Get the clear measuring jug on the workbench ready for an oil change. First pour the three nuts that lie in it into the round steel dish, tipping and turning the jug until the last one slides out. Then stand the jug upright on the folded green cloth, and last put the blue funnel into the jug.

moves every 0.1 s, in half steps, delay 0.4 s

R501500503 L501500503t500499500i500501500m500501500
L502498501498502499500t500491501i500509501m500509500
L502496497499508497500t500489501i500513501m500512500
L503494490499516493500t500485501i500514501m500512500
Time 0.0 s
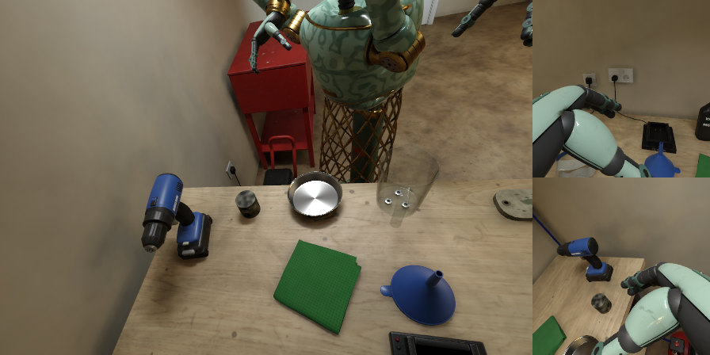C549 R493570403516548414406535502081t513490603i518589604m503590605e478539485 L581555348440568459459518589081t513510603i518411604m503411605e548529398

L504492484498522487500t500488500i500512500m500512500
L499494481495528484500t500488500i500511500m500512500
L495502481495532484500t500489500i500510500m500512500
L488512484495532484500t500494500i500502500m500501500
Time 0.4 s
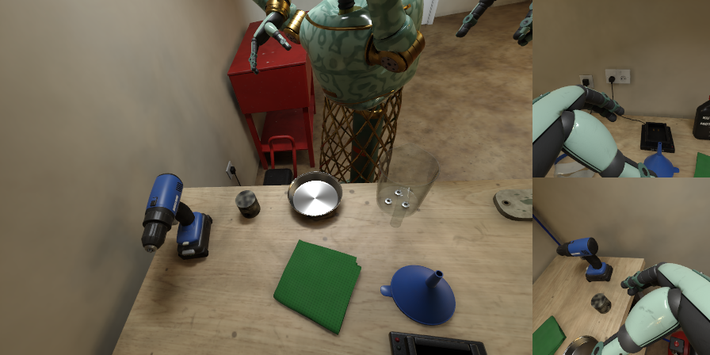C549 R493570403517548414406535502081t513490603i518589604m503590605e478539485 L581554347439569461464519591069t513502604i518421605m503420605e549529398

L482520488495532484500t501483498i500508499m500504499
R501500503 L476526489495532484500t500499500i500503500m500501500
L474530490495532484500t501490498i500510498m500507499
L474532490496532482500t499505500i500498500m500502500
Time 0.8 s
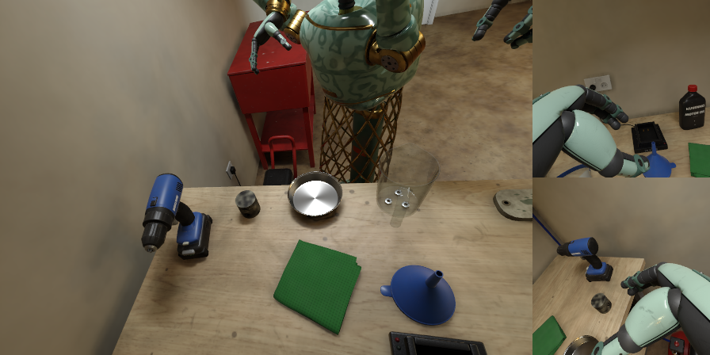C549 R493569403517548414406535502081t513490603i518589604m503590605e478539485 L580554343441576472487525596042t513488605i518434606m504433605e554527395

L474532490496532482500
L473534492495532484500
L472534493495532484500t500503501
L472536496495532484500
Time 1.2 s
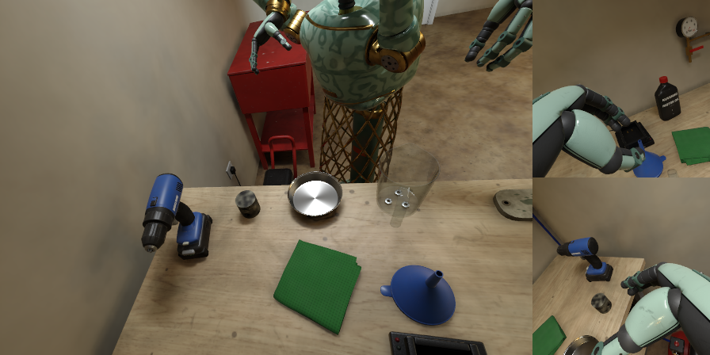C549 R493570403517548414406535502081t513490603i518589604m503590605e478539485 L575560341446583484514528595028t513479604i518441605m504436605e556527392

L471536498495532484500
L470536497496532482500
L469538499496532482500
L470538501495532484500
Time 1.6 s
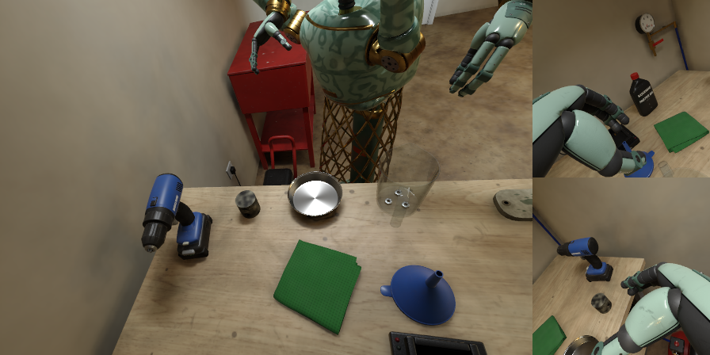C549 R493569403516548414406535502081t513490603i518589604m503590605e478539485 L568568338454589494541527587036t512484604i518436605m504436605e556528389

L470538501495532484500
L470538504496532482500
L472538505496532482500
L471538507495532484500
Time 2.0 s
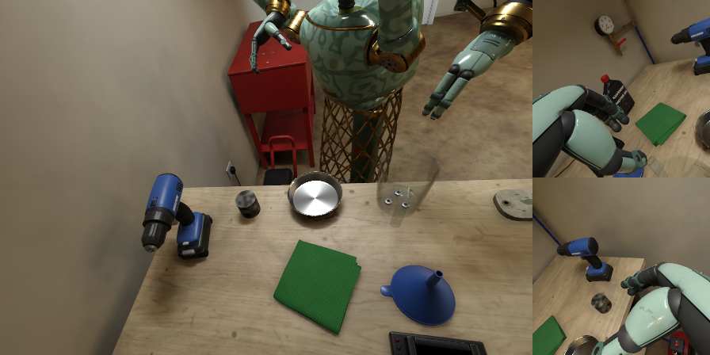C549 R493569403516548414406535502081t513490603i518589604m503590605e478539485 L562577337466594501564522574036t513485605i518436605m504436605e554530385

L473538508495532484500
L475540509495532484500
L476540510496534482500
L478540511498532483500
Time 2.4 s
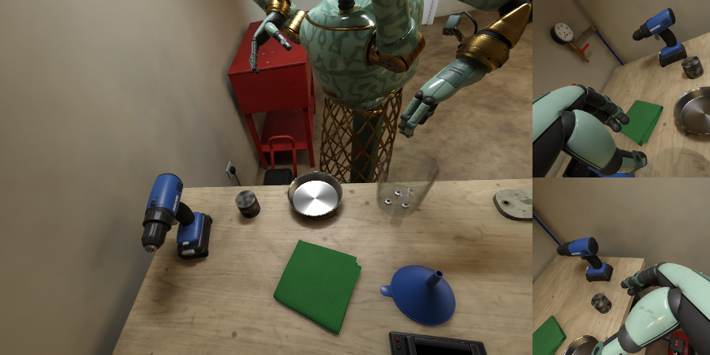C549 R493569403516548414406535502081t513490603i518589604m503590605e478539485 L556586338480598505582514555036t513485605i518436605m504436605e550532382

L480540512497532485500
L483538511495532484500
L484538507495532484500
L485536506495532484500
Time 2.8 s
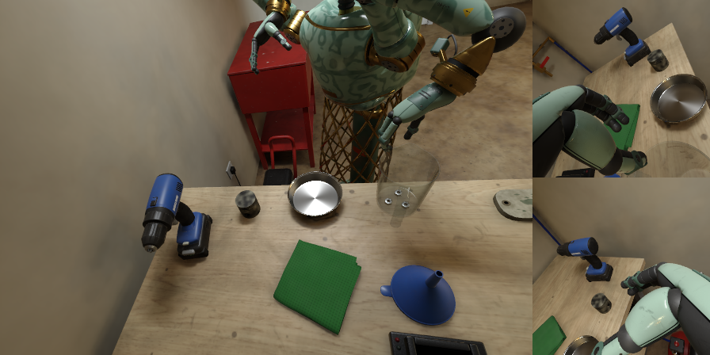C549 R493569403516548414406535502081t513490603i518589604m503590605e478539485 L550595339495600506595503532036t513485605i518436605m504436605e545535380

L489534503497530485500
L495528502498524487500
L498518503498516492500
L500510504497508496500
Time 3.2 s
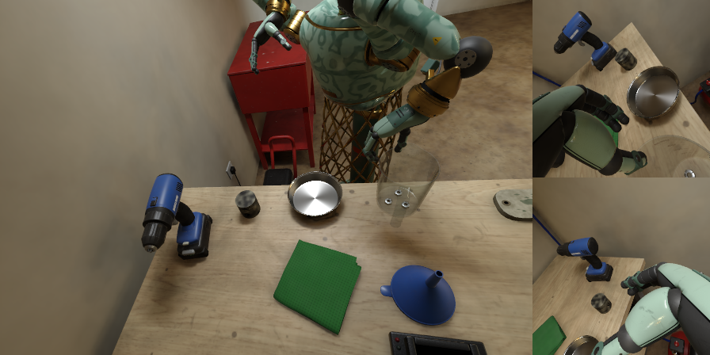C549 R493569403516548414406535502081t513490603i518589604m503590605e478539485 L547604340508600503599491508036t513485605i518436605m504436605e540539379

hold
hold
L501498503500500500500
Lt500498499
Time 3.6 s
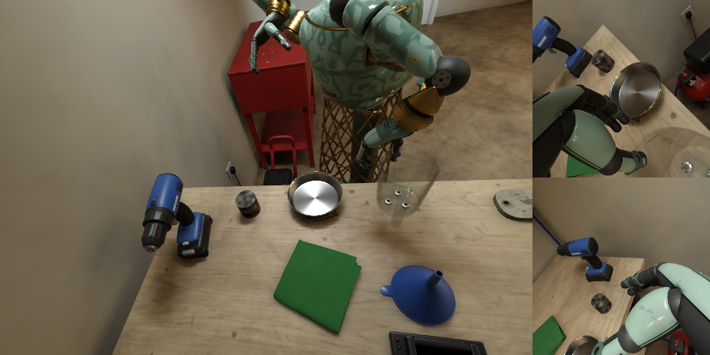C549 R493570403516548414406535502081t513490603i518589604m503590605e478539485 L546609340517599499598483492036t513485605i518436605m504436605e536543378

L502504501t500494499i500505500m500504500
L502512501t500494500
L501524503t500496500m500504500
L503536504t500497500i500504500m500504500
L503542502t500497500i500504500m500504500
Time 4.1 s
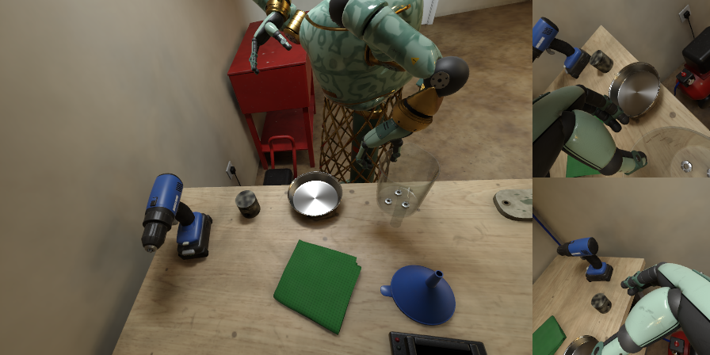C549 R493569403516548414406535502081t513490603i518589604m503590605e478539485 L546609340517599499598483492036t513484605i518436605m504436605e536543378

L502540501t500497500i500504500m500504500
L502530501t500497500i500505500m500504500
L503518504t500497500i500504500m500504500
L501506503498500499500t500497500i500505500m500504500
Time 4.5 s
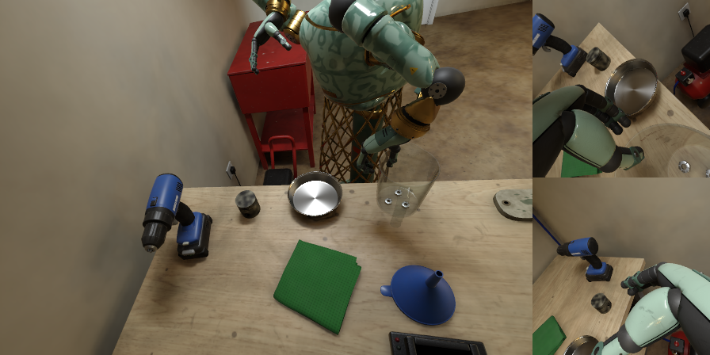C549 R493570403517548414406535502081t513490603i518589604m503590605e478539485 L546614340517599499598483492025t513479604i518441605m504441605e535545376

Lt500497500i500505500m500504500
Lt500496500i500505500m500504500
Lt500496500i500505500m500504500
Lt500496500i500505500m500504500
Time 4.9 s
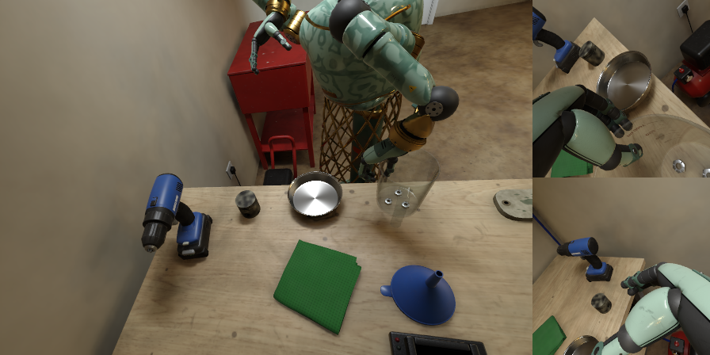C549 R493570403517548414406535502081t513490603i518589604m503590605e478539485 L546621340517599499598483492017t513476604i518447605m504446605e535548373

Lt500496500i500505500m500504500
Lt500496500i500505500m500504500
L501498503501498498500t499496500m500505500
L501494498499490493500t499500500i500502499m500503500
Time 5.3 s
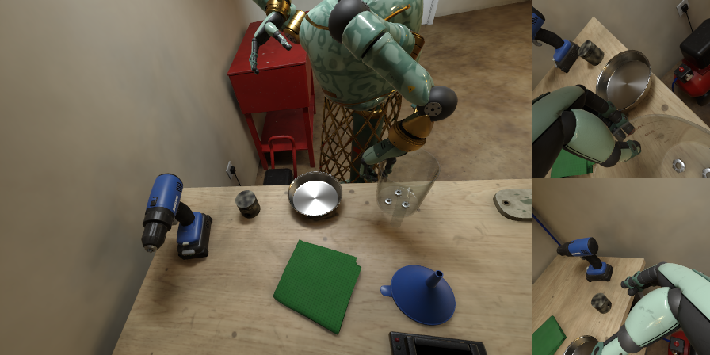C549 R493569403516548414406535502081t513490603i518589604m503590605e478539485 L546621340518598498598482492008t513472604i518452605m504450605e535548373

L499490493500482488500t501488495i499510496m500502498
L499486490500476484500t503477489i498517492m500505496
L500486488500470484500t505469483i498520489m500507495
L501488487500466488500t505471484
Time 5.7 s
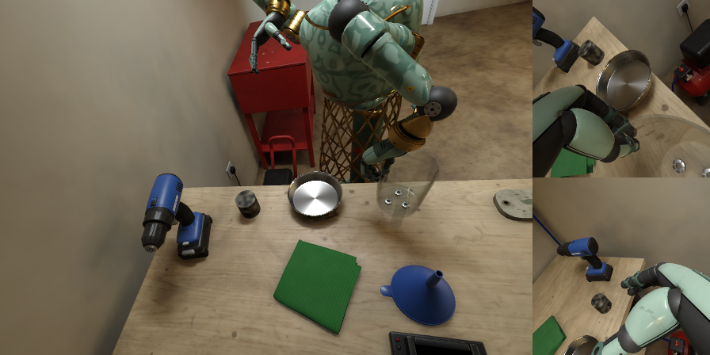C549 R493570403517548414406535502081t513490603i518589604m503590605e478539485 L546621340518598499598482493001t513469605i518456606m504455605e534548374

L503492486501464494500i498521489m501508496
L506496485499464497500
L509498484498464499500
L509498484498464499500
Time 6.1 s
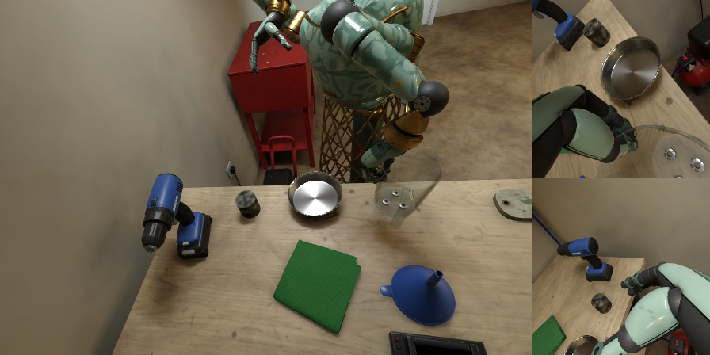C549 R493570403516548414406535502081t513490603i518589604m503590605e478539485 L546619337528596503595472510000t512467604i518458605m503456604e531549377

L509498484500464500500
L510500487500464500500
L511500488498464499500
L513498489498462499500
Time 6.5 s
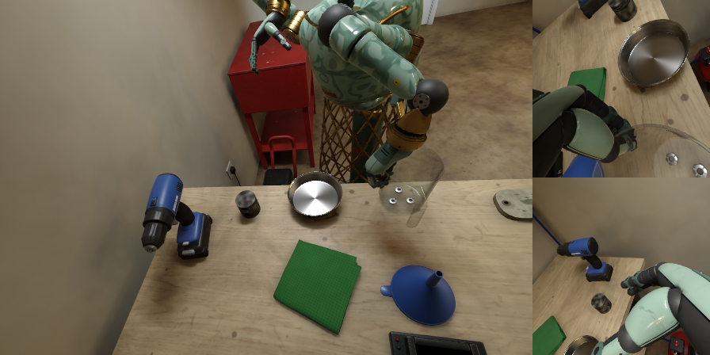C549 R493569403516548414406535502081t513490603i518589604m503590605e478539485 L547618334529595511588469535000t512466604i517458605m503457604e530550377

L515498490500462500500
L515500490497464501500
L516504493495466502500
L515508494490468506500
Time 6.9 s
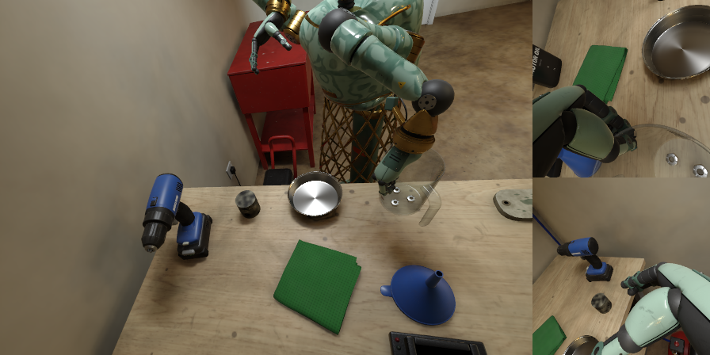C549 R493570403516548414406535502081t513490603i518589604m503590605e478539485 L549618330524595519573469561000t512466604i517458605m504457604e530552375

L515512497486470508500
L512510500487476507500
L511506501491484504500t506473485i498520489
L507504504494490503500t503486495i499510496m500503499
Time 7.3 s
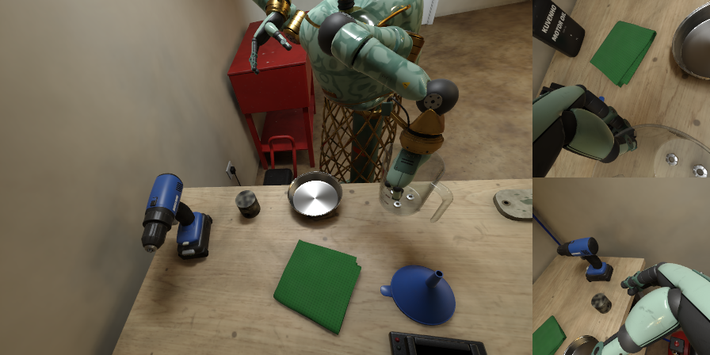C549 R493569403516548414406535502081t513490603i518589604m503590605e478539485 L552618327518596523557471577000t512466604i517458605m504457604e529553375

L503502504t500501500i500499500m500499500
L501500503t500502500i500498500m500498500
Lt500503500i500496501m500497500
Lt500503500i500496500m500496500
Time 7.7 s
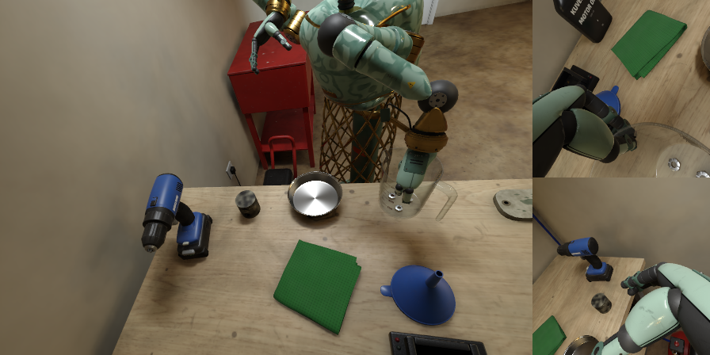C549 R493569403516548414406535502081t513490603i518589604m503590605e478539485 L554621326508598516542482589000t512466604i518458605m504457604e529553375

Lt501508500i500489499m500491500
Lt501512500i500484500m500487501
L501500503i500487500
Lm500493501
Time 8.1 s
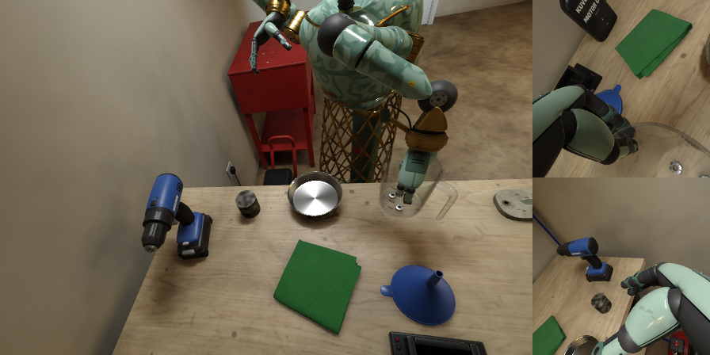C549 R493569403516548414406535502081t513490603i518589604m503590605e478539485 L554621326508599515541483590002t511469604i517456606m503454604e529553375

Lm500497500
hold
Lm500499500
hold
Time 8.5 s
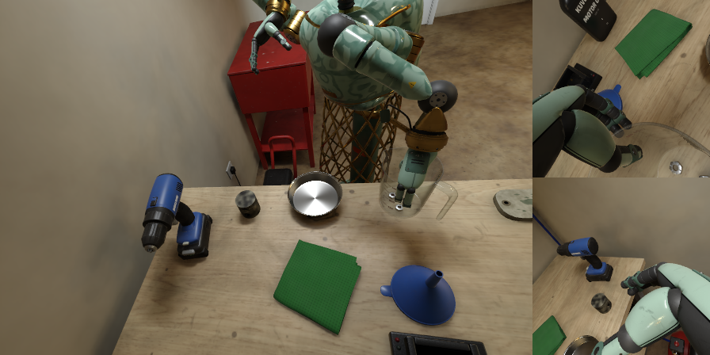C549 R493570403517548414406535502081t513490603i518589604m503590605e478539485 L554621326508598516541483590024t512479604i517442606m503443605e529553375

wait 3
L501496503
L501492503
L501478503
L501462503e498492512
L501450503
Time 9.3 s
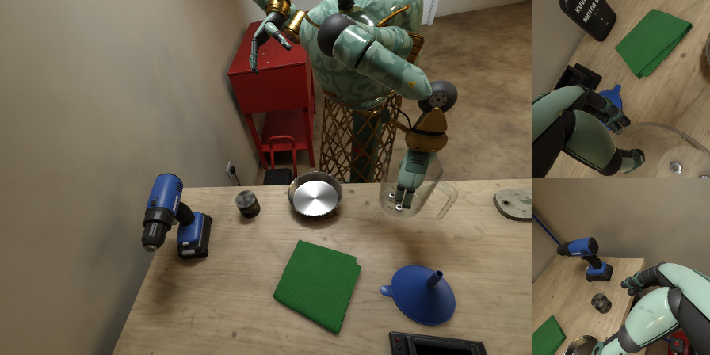C549 R493570403516548414406535502081t513490603i518589604m503590605e478539485 L554621326508598516541483589030t512482604i517440606m503440605e529553375

L501446503
L501454503
L503470504
L501484503
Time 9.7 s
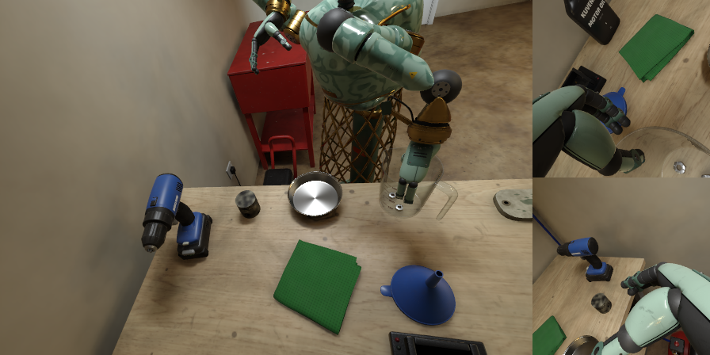C549 R493569403516548414406535502081t513490603i518589604m503590605e478539485 L554613326508598516541483590030t512482604i517440606m503440605e529551377

L501494503
hold
hold
hold
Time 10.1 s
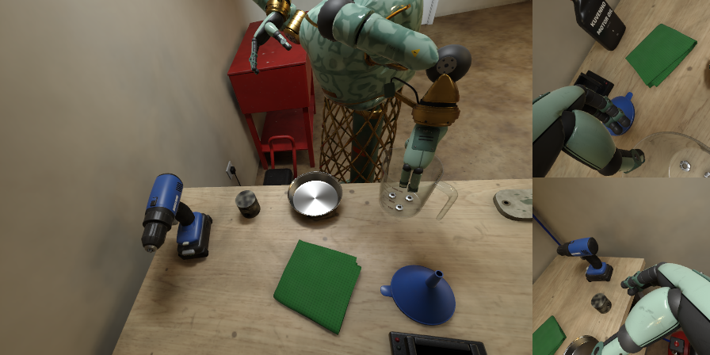C549 R493569403516548414406535502081t513490603i518589604m503590605e478539485 L554606326508598516541483590030t512482604i517440606m503440605e530548379

hold
hold
L502500505
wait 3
Lt506498501i501495500m500499500
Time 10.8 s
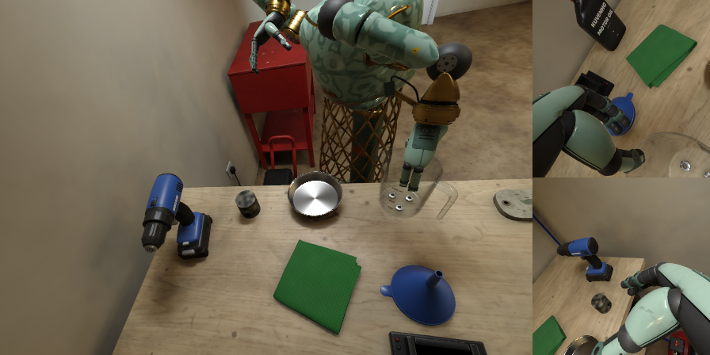C549 R493569403516548414406535502081t513490603i518589604m503590605e478539485 L554606326508598516541483589030t512482604i517440606m503440605e530548380

Lt526486498i502482499m500490502
Lt541469487i503459491m500462500
Lt539453473i504452482m500446491
Lt517446463i503458477m500445479
Lt495455467i502477483
Lt489475481i501493494m501488491
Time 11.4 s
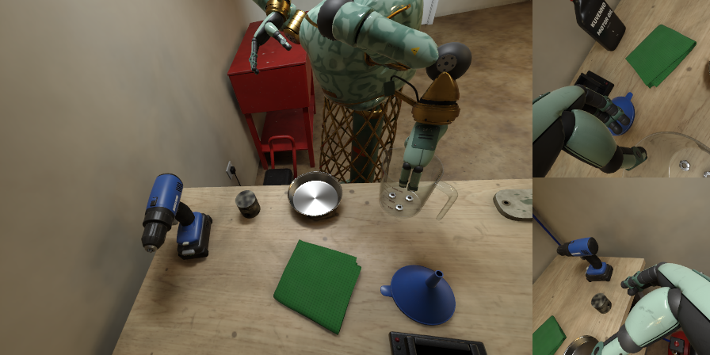C549 R493569403516548414406535502081t513490603i518589604m503590605e478539485 L554606326508598516541483589031t520480605i518434606m503437606e530548380

Lt494492494i500503503m501500500
Lt498499500i499518510m500512508
Lt502502502i498536510m500530511
Lt501503503i498543501m500544505
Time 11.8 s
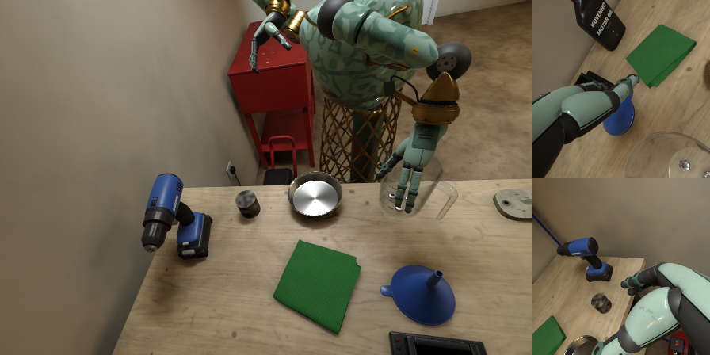C549 R493569403516548414406535502081t513490603i518589604m503590605e478539485 L554606326508598516541483589028t555419566i522382584m503375590e530548380

Li498533494m500539498
Lt501502502m500526493
Lt502502501
Li500501499
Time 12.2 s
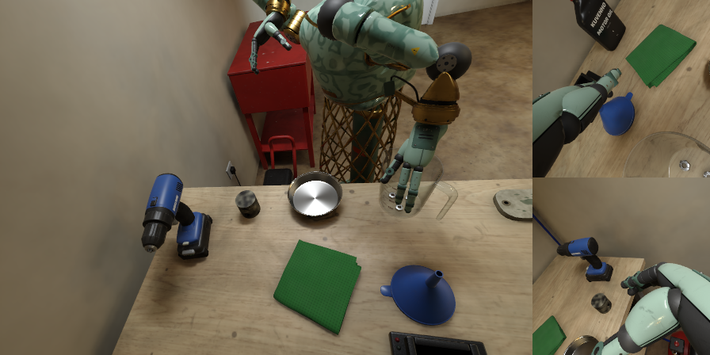C549 R493569403516548414406535502081t513490603i518589604m503590605e478539485 L554606326508598516541483589002t552416565i521408596m504395600e530548380

hold
L502500501501500503500
L504500497502500508500
L508500490506498515500
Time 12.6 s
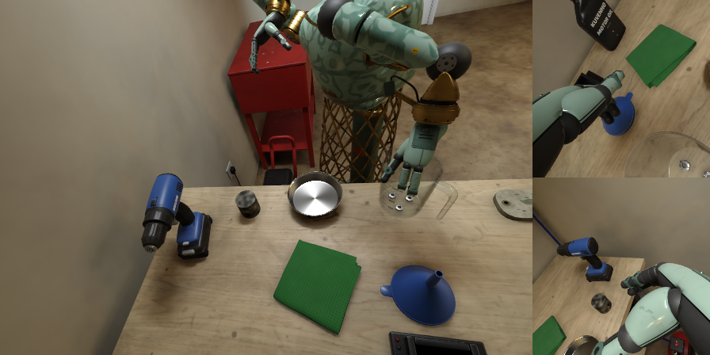C549 R493569403516548414406535502081t513490603i518589604m503590605e478539485 L554606326508598516541483589000t553419567i519432588m504428594e530548380

L513502484510496524500
L515506481512494532500
L516506479511494534500
L517506477511494534500
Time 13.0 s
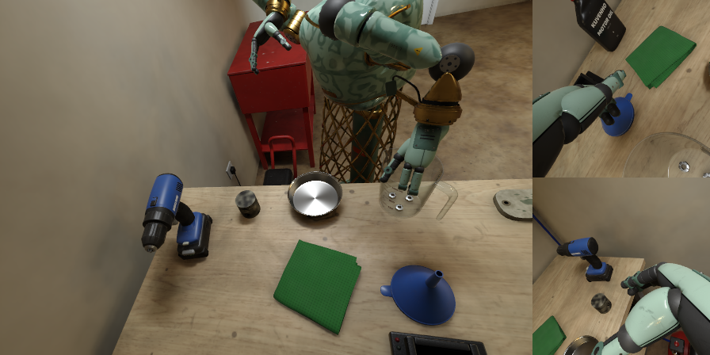C549 R493570403517548414406535502081t513490603i518589604m503590605e478539485 L554606326505599516542483589000t554419567i519432588m504429594e531547379

L516504479513494535500
L517506482514494533500
L517506482512494532500
L518506485511494534500
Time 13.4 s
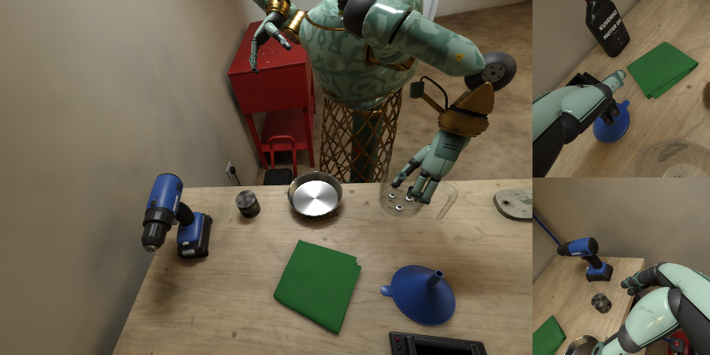C549 R493569403517548414406535502081t513490603i518589604m503590605e478539485 L556607322483596524542484589000t554420567i519432588m504429594e542545368

L519508486511494534500
L520508484511494534500
L521508487511494534500
L522510489513494535500
